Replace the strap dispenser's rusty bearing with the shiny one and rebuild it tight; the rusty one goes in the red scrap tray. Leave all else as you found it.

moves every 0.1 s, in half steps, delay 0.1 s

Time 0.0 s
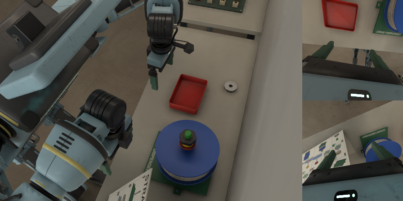C554 R463701352500600500543500590110e416660291 L493711429501600500456500410110e494670505

hold
R500496500e504506500 L500496500
R500484500e511514499 L500484500e506508495
R500470500499500498500e513510500 L500470500e510508493
R500460500e513498503 L500460500e505494493
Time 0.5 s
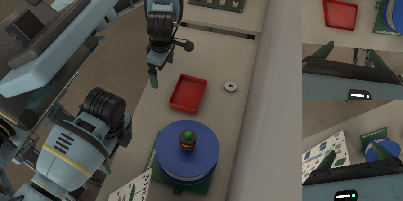C554 R463697351500600500543500590110e417661291 L493708429500600500456500410110e495671504

R501450502e512488505 L500450500499500498500e504484491
R500442500e511482508 L500444500e503480489
R500446500e506474508 L500448500e503474492
R500452500499500498500e504470507 L500452500e499470494
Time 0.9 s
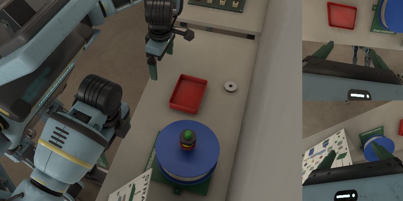C554 R463685352501600500543499590110e419657293 L493696429501600499456500410110e496666502

R500456500e501470506 L500454500e497468495
R499454503e499468507 L500454500e495464496
R500452500e499466507 L500454500e495464496
R500452500e497464508 L500454500499500498500e495466498
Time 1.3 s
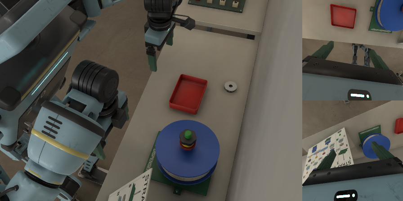C554 R462676352501600500543500590110e419652294 L493687429501600499456500410110e495661502

R500456500e496464509 L498456501e494466496
R500458500e496466509 L500456500e493466495
R500462500e494470510 L500462500e493470495
R502474499e493476508 L500474500501500502500e491476496
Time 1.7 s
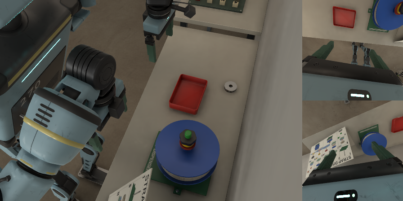C554 R462667352501600500543500590110e419644296 L493677429502600499456500410110e494653501

R502490499501500502500e495488507 Le492492497
R502502499e501502506 L502500499501500502500
L502504499
hold
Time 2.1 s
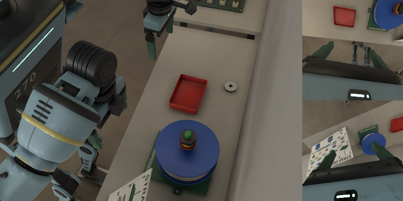C554 R463665351500600500543500590110e418642297 L493675429500600499457500410110e493651500

hold
R498496501500500500500
B499499501
B497494504
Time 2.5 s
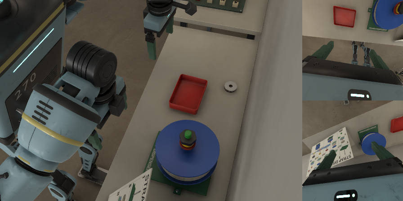C554 R463665351500600500543500590110e418642297 L493675429501600499457500410110e493651500

R500498500 B493486510
B489478515
B487472519
B485469522
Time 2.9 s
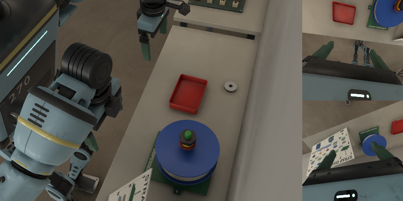C554 R458665349500600500539500592110e415642293 L485675428501600499460500408110e482651499

B484468523
B485470521
B488475518
B491481514
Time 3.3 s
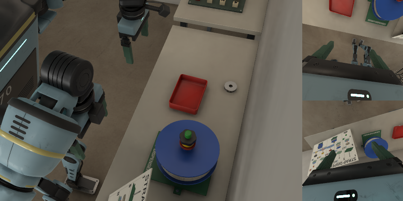C554 R451665346500600500534500594110e413642288 L474675426501600499466500406110e469651497

B494488508
hold
hold
hold
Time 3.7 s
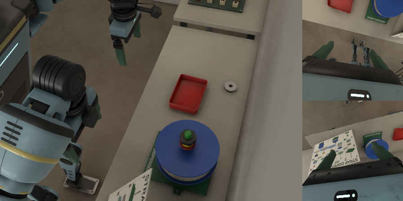C554 R449665344500600501532499595110e411642285 L470675424501600500468500405110e461651495

hold
hold
hold
R500500500 E511497
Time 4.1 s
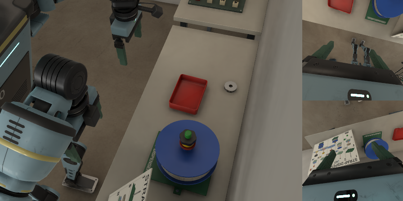C554 R450665344500600500532500595110e411642285 L470675425501600500468500405110e462651496

E535491
E559485
E569482
E555486
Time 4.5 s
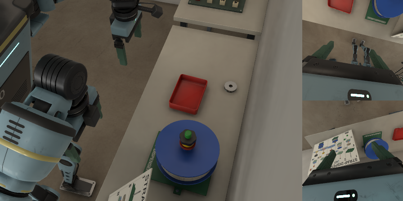C554 R450665344500600500532500595110e411642285 L470675425501600500468500405110e462651496

hold
hold
hold
hold
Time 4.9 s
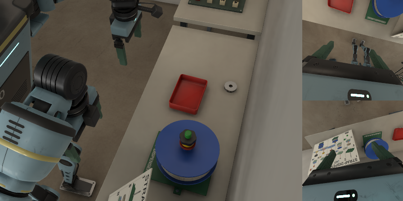C554 R450665344500600500532500595110e411642285 L470675425501600499468500405110e462651496

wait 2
R498500500500500500478 L502502498500500500460
R492504492504502498500e483494483 L507504486496500504460e502494496
R481508485510506496500e464490462 L517508469490502508460e504486490
R469514471520510493500e437492437 L531512443485502515460e511482475
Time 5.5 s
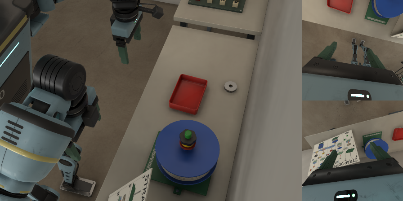C554 R449665344501600501533499595093e410642284 L471676424499600498467498405086e462650495

R456520462526514493500e417510424 L544520420481502519470e522498455
R450520456530516491500e404528420 L554522408481502519500e527512435
R452518460532516489500 L556524405485502517500e529518421
R454518464532518491500 L556524407493500512500e526512409
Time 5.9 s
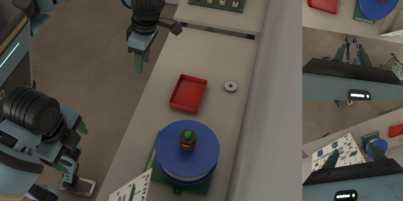C554 R439669335509597521542477588088e388646265 L481680406485598485467481408042e467651481

R456516466532516493500e390544449 L556524409500496506500
R459516468534516492500e386544459 L556528411510496498500
R461516470534516492500 L558530413517496487500
R465514474534514492500 L560530417521496479500
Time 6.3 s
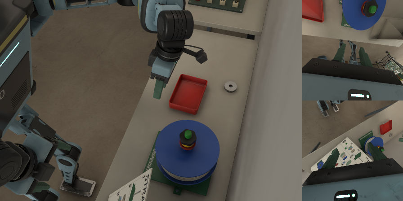C554 R431672329519590539549457575088e370653257 L492685389481597486469481407042e471651464

R469512479534514492500 L559528425519498473500
R473512483532514495500 L548524444513502475500
R477508487530514495500 L532516465507502484500
R484504493524510497500 L517508483
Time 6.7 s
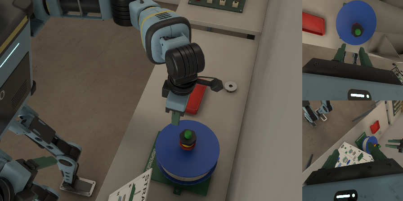C554 R424675323529577557554438557088e345655254 L504691373496600499469498405042e469648441

R492502496516506497500 L506504496500500496500
R498502498
hold
hold
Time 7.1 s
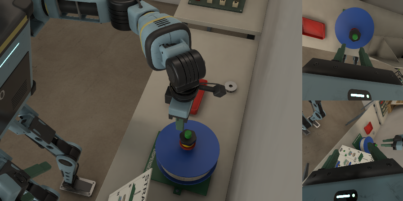C554 R422676322534568565555430545088e334653255 L506692371500600500468500405042e469648438

L506510496
L512524491
L515540487
L519548487500500498500
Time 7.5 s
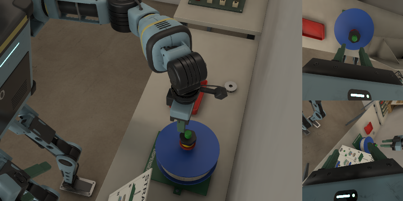C554 R422676322534568565555430546088e334653255 L507694370500600500468500405042e468649436

L516544491
L508534496e496510496
L502528498
L500522500
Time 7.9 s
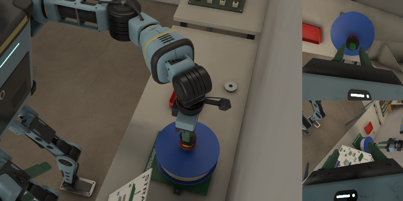C554 R422676322534569565555430546088e334653255 L510703368501600500469500405042e467653433

L500514500
L500504500
hold
L500500500498500500460
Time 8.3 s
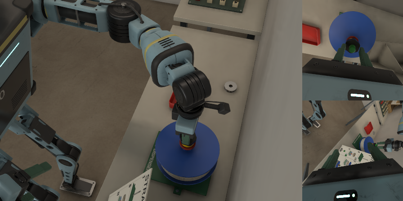C554 R422676322534569565555430546088e334653255 L510707368501600500468500405042e467654433

L500500500498500500460
L500500500500500500468
hold
hold
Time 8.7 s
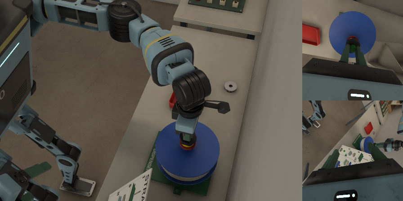C554 R422676322534569565555430546088e334653255 L510707368501600500469500405019e467655433

hold
R496502498506502500500 L500490498
R494504498514504499500 L500478498
R490504500522508499500 L500460500500502500500
